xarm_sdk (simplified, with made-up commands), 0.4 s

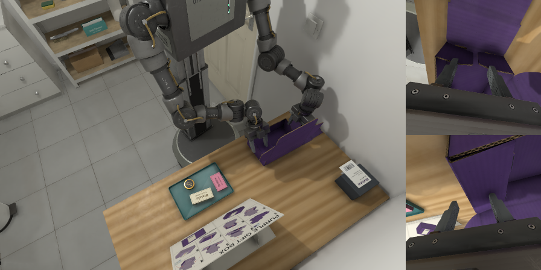R 484 -10 830, 47 -9 -88, 20 98 0, 60. L 511 210 821, -1 -14 -99, 99 -14 1, 58. Base. Camera 778 -504 1851, -44 27 -86, 61 79 -6
right.set_servo_cartesian([484.3, -9.9, 830.3, 179.7, 28.9, 168.1])
right.set_gripper_position(462)
left.set_servo_cartesian([511.2, 210.3, 821.3, 179.6, 7.9, 81.7])
left.set_gripper_position(447)
base.move(0.0, 0.0, 0.0)

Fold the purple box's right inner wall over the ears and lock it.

right.set_servo_cartesian([480.9, -11.3, 782.0, 183.5, 29.7, 169.9])
right.set_gripper_position(201)
left.set_servo_cartesian([506.6, 210.9, 808.7, 180.0, 8.0, 81.7])
left.set_gripper_position(463)
base.move(0.1, 0.0, 0.0)
